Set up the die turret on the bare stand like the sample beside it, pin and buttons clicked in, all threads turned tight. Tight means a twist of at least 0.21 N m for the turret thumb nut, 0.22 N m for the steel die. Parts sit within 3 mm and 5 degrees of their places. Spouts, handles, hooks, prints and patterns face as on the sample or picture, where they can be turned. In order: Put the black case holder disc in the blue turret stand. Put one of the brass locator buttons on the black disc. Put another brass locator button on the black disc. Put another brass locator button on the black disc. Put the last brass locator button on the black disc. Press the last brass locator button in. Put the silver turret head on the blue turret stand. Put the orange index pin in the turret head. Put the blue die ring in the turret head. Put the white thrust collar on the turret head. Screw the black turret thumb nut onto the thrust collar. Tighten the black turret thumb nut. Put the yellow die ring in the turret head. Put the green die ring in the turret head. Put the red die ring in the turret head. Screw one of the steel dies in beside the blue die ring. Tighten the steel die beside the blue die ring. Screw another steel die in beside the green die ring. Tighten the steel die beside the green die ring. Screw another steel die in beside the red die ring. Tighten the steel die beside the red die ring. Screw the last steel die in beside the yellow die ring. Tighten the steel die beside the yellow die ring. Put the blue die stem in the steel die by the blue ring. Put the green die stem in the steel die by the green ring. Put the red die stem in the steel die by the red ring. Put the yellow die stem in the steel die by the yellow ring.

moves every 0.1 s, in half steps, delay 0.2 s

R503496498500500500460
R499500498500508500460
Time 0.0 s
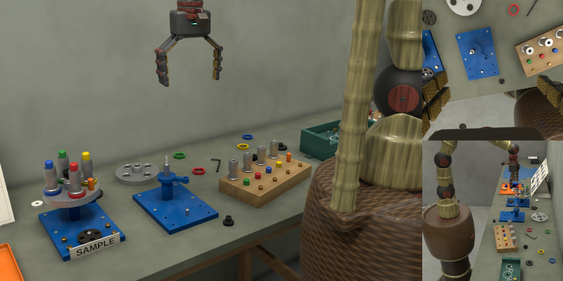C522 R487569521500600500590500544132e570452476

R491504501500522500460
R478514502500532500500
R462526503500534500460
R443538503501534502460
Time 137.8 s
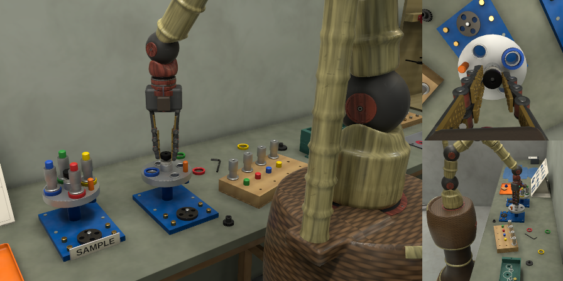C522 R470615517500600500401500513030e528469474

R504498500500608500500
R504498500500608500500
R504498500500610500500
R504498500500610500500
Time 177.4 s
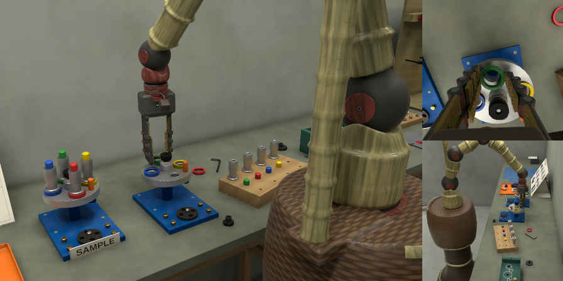C522 R464622526500600500591500541040e521477482

hold
R502498499
hold
hold
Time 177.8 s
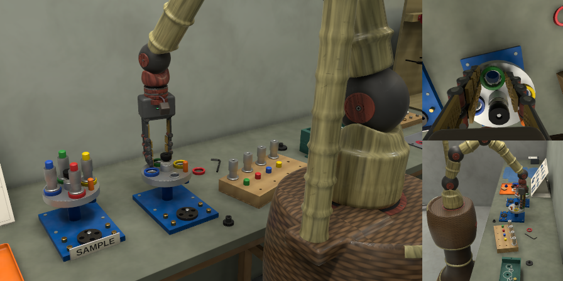C522 R464623526500600500591500541040e521477482

hold
R504496500500500500513
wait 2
R502496499
hold
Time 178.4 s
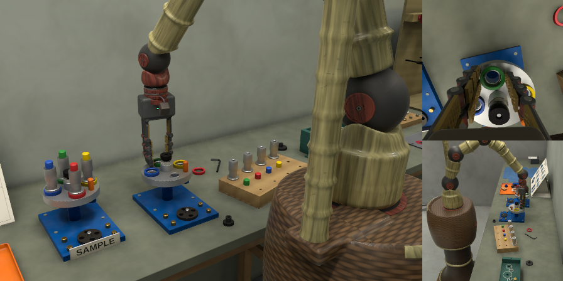C522 R464623526501600500591500541045e521477482

hold
R503490501
R503478501
R509464506500498500500
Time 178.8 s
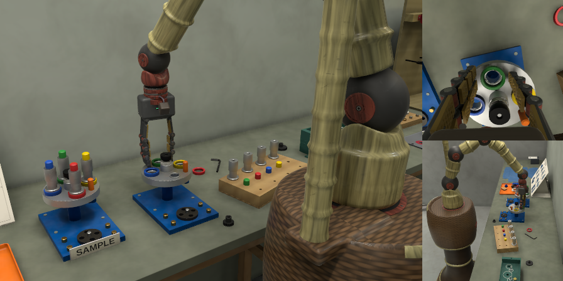C522 R464623526501600500591500541053e521477482

R516454518500494500500
R533454541500492500500
R549466566500492500500
R560484585500494500500
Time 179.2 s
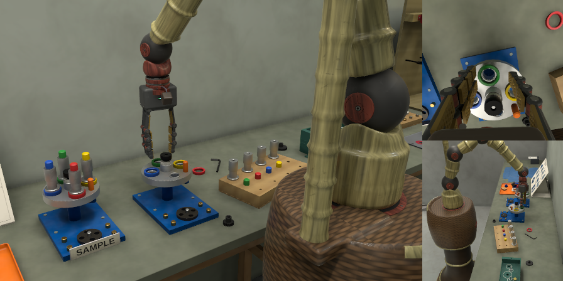C522 R466616529501600500590500544053e524474481

R565498592500494500500
R566510591500492500500
R566514591502492499500
R561524582502492499500
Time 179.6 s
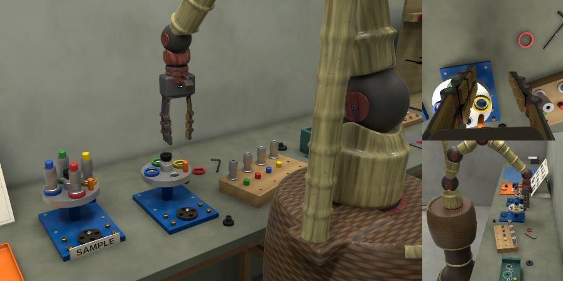C522 R480614549500600499587501549053e531475490

R550538568502494499500
R535558544502494499500
R519576523503494501500
R510586508
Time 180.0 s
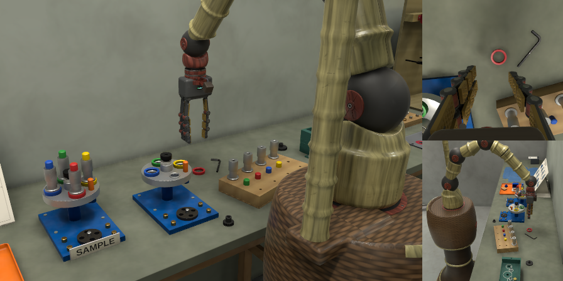C522 R490623564500600499585500553053e533481501

R503586501
R501570497
R501548497
R502524499
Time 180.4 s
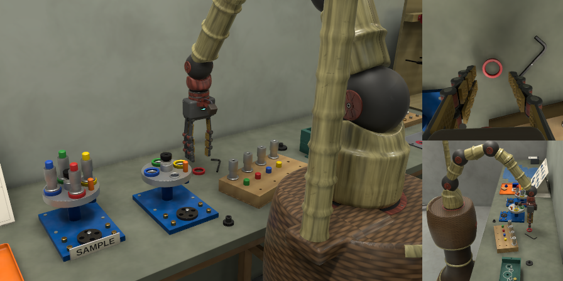C522 R491640565500600499584500555053e530492508

hold
hold
hold
hold
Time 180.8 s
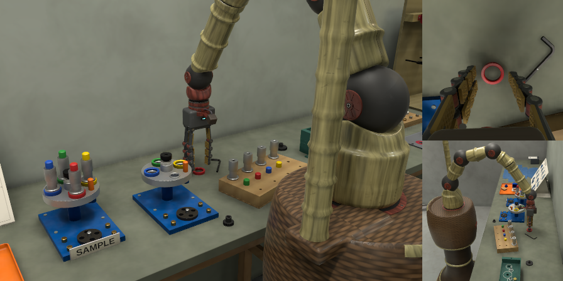C522 R491644565500600500584500555053e529494509

R502508499
R503518501
R504524500
R503520501
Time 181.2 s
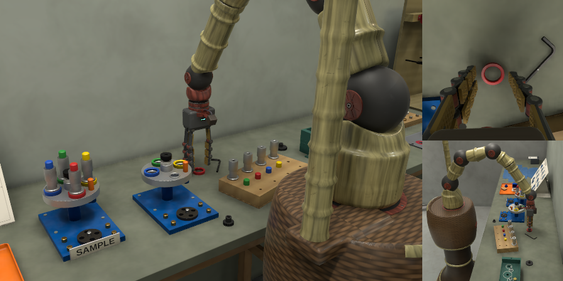C522 R491645565500600500584500555053e529494509

R502510499
R502500499
hold
hold
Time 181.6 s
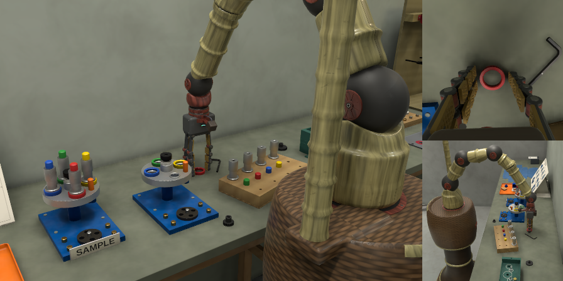C522 R491649565500600500584500555053e528497511

R503496501500500500460
R503496501500500500460
R502496499500500500460
hold
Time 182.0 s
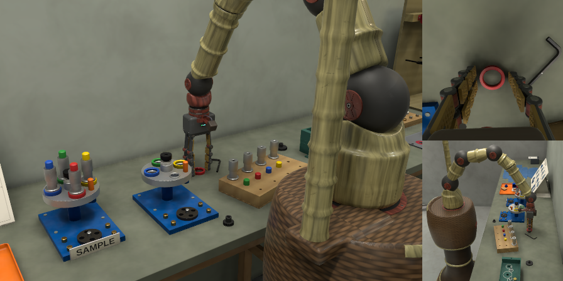C522 R491649565500600500584500555053e528497511

R502498499500500500460
R502498499500500500460
hold
hold
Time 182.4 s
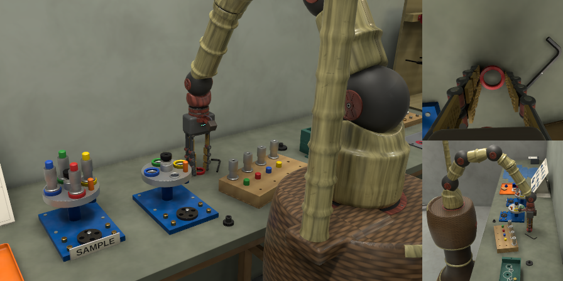C522 R491649565500600500584500555040e528497511

R503496501
R503486501
R502472499
R502446499
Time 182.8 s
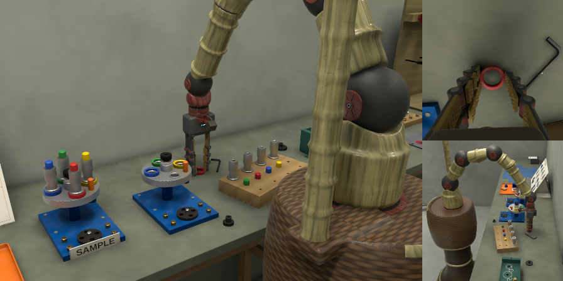C522 R491648565500600500584500555040e528497511

R503424498500498500500
R501402494500490500500
R500394488500482500500
R495396470497476499500
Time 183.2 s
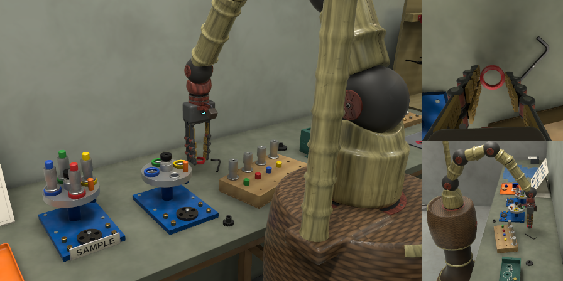C522 R491634565500600501582500557040e531487505

R490406450497472499500
R484422430499470498500
R479440414499468498500
R478458401497470499500
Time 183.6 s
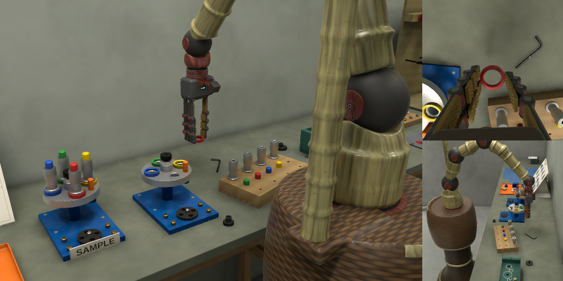C522 R489615556500600501570500572040e536474493

R476466397497472499500
R477472396498472501500
R477474396498470501500
R477480396497470499500
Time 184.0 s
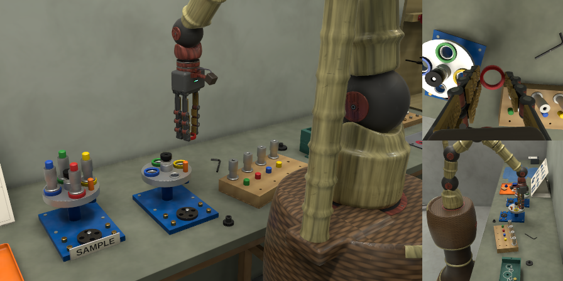C522 R484608537500600501555499584040e537468482

R478490401497468499500
R481514413497468499500
R485538431498470501500
R491558456498472501500
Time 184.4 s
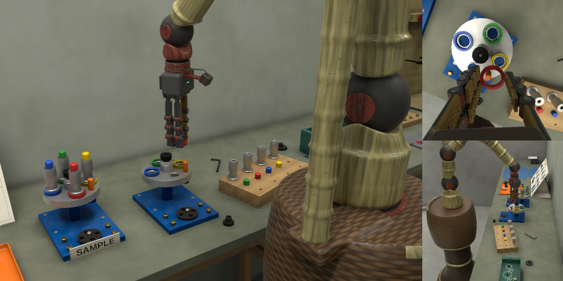C522 R478606514501600501532499595040e537463468

R497566473498476501500
R501554487498484501500
R501532494
R503512498501498502500
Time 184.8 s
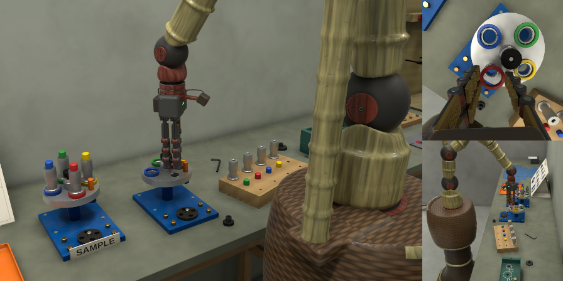C522 R477617508501600500517500599040e532467469

hold
hold
hold
R503502501
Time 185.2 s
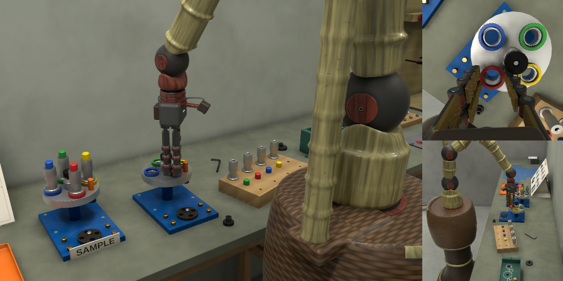C522 R477621507500600500515500599040e530469471

R503506501
R502508499
R502508499
R503506498
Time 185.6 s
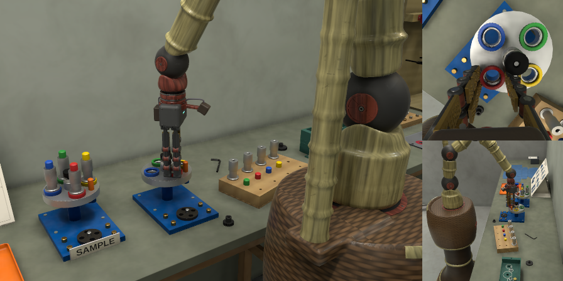C522 R477622507500600500515500599040e529469471

R504502500
hold
hold
hold
